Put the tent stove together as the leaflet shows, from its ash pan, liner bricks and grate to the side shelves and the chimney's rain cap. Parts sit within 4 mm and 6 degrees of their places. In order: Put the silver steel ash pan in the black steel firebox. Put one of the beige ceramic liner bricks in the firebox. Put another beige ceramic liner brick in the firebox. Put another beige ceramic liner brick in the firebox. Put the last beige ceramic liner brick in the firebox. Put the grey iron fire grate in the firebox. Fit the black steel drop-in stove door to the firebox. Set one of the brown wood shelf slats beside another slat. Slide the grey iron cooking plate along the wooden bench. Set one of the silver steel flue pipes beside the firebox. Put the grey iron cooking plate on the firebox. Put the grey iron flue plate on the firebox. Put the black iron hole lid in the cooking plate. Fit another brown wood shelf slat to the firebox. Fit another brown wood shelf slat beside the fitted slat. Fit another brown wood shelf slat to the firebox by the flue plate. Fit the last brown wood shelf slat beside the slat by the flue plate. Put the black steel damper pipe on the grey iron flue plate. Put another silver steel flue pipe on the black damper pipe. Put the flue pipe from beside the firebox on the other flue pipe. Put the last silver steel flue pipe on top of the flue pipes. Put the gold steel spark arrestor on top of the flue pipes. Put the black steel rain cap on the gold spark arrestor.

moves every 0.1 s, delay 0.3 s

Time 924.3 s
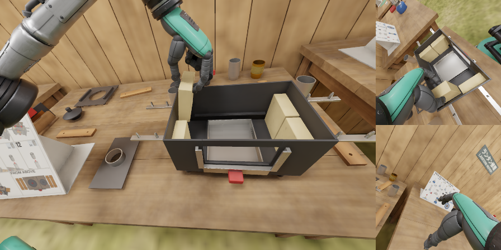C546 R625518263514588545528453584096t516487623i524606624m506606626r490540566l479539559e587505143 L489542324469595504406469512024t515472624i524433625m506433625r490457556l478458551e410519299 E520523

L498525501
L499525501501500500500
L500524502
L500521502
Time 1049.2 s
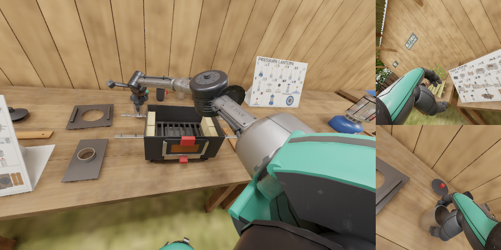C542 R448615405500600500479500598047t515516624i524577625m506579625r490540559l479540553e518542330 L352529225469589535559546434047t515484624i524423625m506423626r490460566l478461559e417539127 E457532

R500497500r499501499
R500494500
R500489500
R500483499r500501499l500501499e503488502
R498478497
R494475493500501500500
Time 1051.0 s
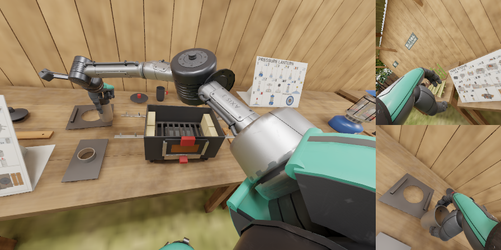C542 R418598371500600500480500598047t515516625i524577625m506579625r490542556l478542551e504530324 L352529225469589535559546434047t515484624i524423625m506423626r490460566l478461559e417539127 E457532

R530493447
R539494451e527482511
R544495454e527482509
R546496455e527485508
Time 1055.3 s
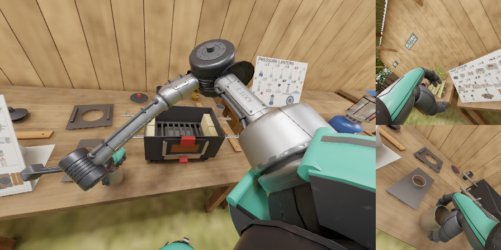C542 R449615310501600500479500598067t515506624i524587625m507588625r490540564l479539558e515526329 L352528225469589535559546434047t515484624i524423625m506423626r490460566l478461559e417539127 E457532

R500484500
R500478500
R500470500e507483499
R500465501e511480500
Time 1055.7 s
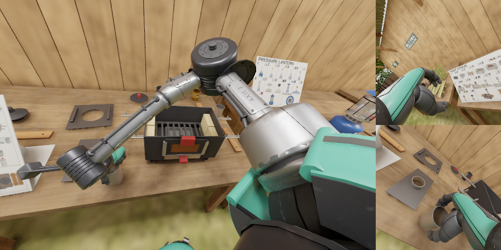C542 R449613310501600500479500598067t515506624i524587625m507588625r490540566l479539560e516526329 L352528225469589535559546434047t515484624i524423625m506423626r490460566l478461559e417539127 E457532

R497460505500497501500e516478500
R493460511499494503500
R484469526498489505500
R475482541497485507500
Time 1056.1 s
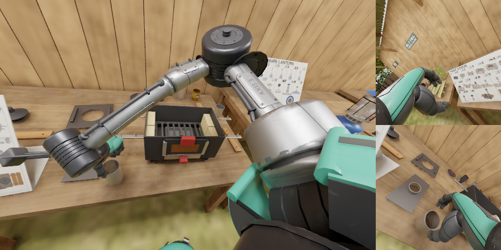C542 R449600310500600500479500598067t515506624i524587625m507588625r490540566l479539560e519520329 L352529225469589535559547434047t515484624i524423625m506423626r490460566l478461559e417539127 E457532

R468499552496482508500e524510507
R466512556496482509500e515515506
R466520556495482509500e508522506
R467522555495481509500e500525505
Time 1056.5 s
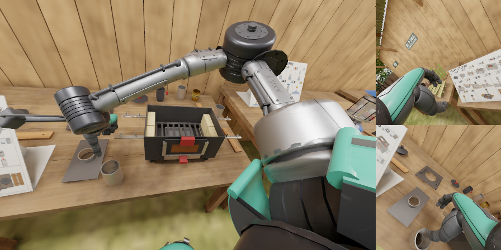C542 R441589323493600496463501593067t515506624i524587625m507588625r490540566l479539560e529516331 L352529225469589535559546434047t515484624i524423625m506423626r490460566l478461559e417539127 E457532

R467524555495481509500e490523502
R468525553495482508500e480527500
R470526548495485507500e474533497
R474528540495487506500
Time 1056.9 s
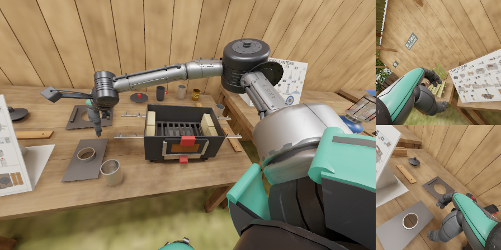C542 R427596344484598486439502580067t515506624i524587625m507588625r490540566l479539560e532523333 L352528225469589535559547434047t515484624i524423625m506423626r490460566l478461559e417539127 E457532

R481527530496490506500
R488527519498493504500
R494519509499496502500
R498509502500499501500
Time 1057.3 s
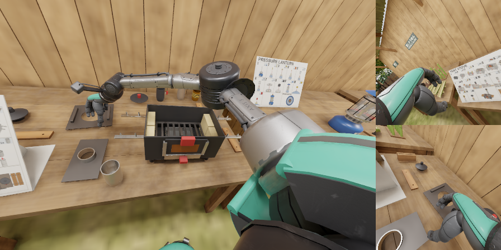C542 R416607362481595475424502565067t515506624i524587625m507588625r490540566l479539560e522536332 L352529225469589535559546434047t515484624i524423625m506423626r490460566l478461559e417539127 E457532

R500502500
hold
hold
B504499500
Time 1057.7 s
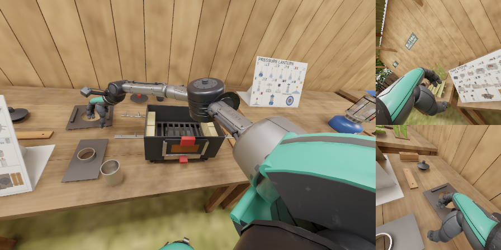C542 R414613366480594473421501561067t515506624i524587625m507588625r490540566l479539560e516546329 L352529225469589535559546434047t515484624i524423625m506423626r490460566l478461559e417539127 E457532

B511498500
B519498500
B525497500
B531496500
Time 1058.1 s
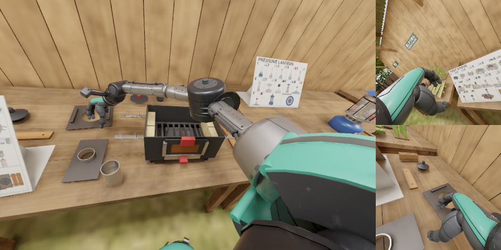C542 R413613366479594473421500562067t515506624i524587625m507588625r490540566l479539560e516546329 L352528225469588535559547434047t515484624i524423625m506423626r490460566l478461559e417539127 E457532

B535495500
B537495500
B537495501
B535495501
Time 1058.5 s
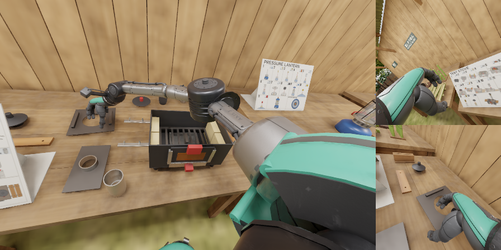C542 R414613366479594473421500562067t515506624i524587625m507588625r490540566l479539560e517546328 L352529225469589535559547434047t515484624i524423625m506423626r490460566l478461559e418539126 E457532

B531496500
B525497500
B518498500
B510498500
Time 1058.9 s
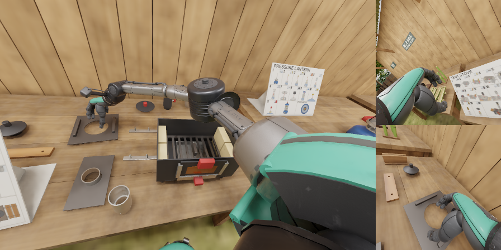C542 R414613366479594473421500562067t515506624i524587625m507588625r490540566l479539560e518546327 L352529225469589535559546434047t515484624i524423625m506423626r490460566l478461559e418539126 E457532

hold
hold
hold
hold
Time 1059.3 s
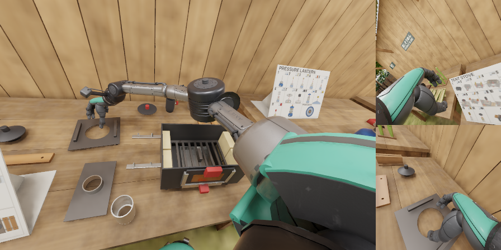C542 R414613366479594473421501562067t515506624i524587625m507588625r490540566l479539560e517546328 L352529225469589535559546434047t515484624i524423625m506423626r490460566l478461559e417539127 E457532

hold
hold
hold
hold
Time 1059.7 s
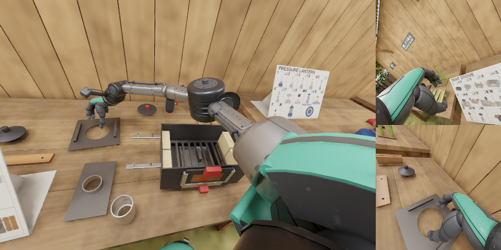C542 R414613366479594473421500562067t515506624i524587625m507588625r490540566l479539560e516546329 L352529225469589535559546434047t515484624i524423625m506423626r490460566l478461559e417539127 E457532

hold
hold
R500502500t500505500i500494500m500494500
R500503500t500511500i500489500m500489500
R500504500t500511500i500488500m500488500
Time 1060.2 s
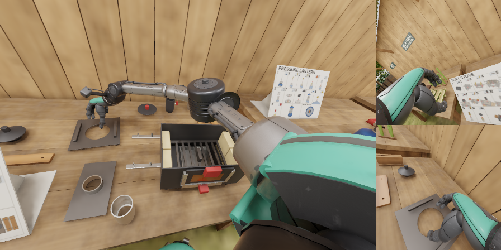C542 R414613366479594473421500562067t515506624i524587625m507588625r490540566l479539560e516546329 L352529225469589535559546434047t515484624i524423625m506423626r490460566l478461559e417539127 E457532

R500504500t500511500i500488500m500488500
R500505500t500510500i500488500m500488500
R500505500t500510500i500488500m500488500
R501505501t500510500i500487500m500487500
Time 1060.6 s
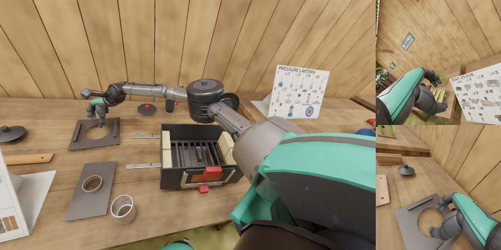C542 R414614366479594473421500562045t515516625i524576625m507576625r490540566l479539560e516547329 L352529225469589535559546434047t515484624i524423625m506423626r490460566l478461559e417539127 E457532

R501505501t500511500i500494500m500494500
R500504501t500510500i500494500m500494500
R500504500t500508497i499494498m499495498r500500499l500500499
R500504500501501500500t500501500i500498500m500498500r499500500l501500500
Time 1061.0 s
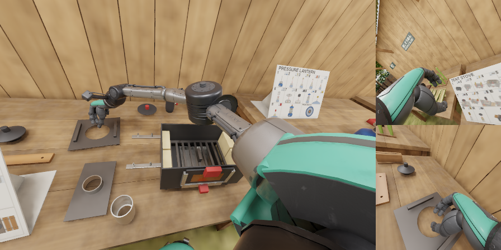C542 R414617366479594473421500562018t515528625i524560626m507561626r490540566l479539560e515548328 L352529225469589535559546434047t515484624i524423625m506423626r490460566l478461559e417539127 E457532

R500506500t500505499i500497499m500497499l500500499
R500515500t501515495i499493498m500493497r500500498l500500498
R501524500t500501500i500501500m500501500r501500500l500500501
R500524500r500500501l500500501
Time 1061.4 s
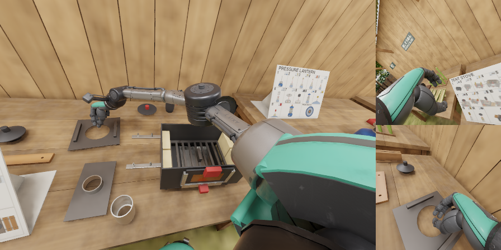C542 R414619366479594474422500562005t515536624i523556625m506556625r490540566l479539559e515549328 L352529225469589535559546434047t515484624i524423625m506423626r490460566l478461559e417539127 E457532

R500517500m500504502
hold
R500502500
hold
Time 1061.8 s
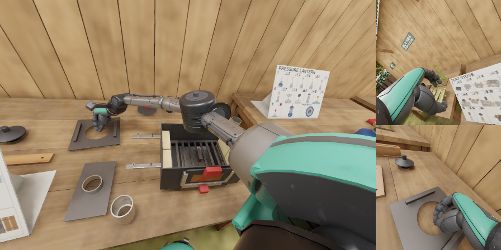C542 R414627367479594474422500562002t515539623i523556625m506556625r490540566l478539560e513554326 L352529225469589535559546434047t515484624i524423625m506423626r490460566l478461559e417539127 E457532

hold
R507500502
R515500503
R521499505
R523499504
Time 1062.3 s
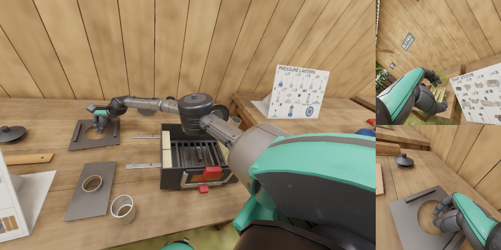C542 R414628367479594474422500562004t515537624i524557625m506557625r490540566l478539560e512556325 L352529225469589535559546434047t515484624i524423625m506423626r490460566l478461559e417539127 E457532

R526499505e524493510
R529501505t498497501e526493509
R533502507499500499500t495494502e528495508
R534503507t494492503e529497506
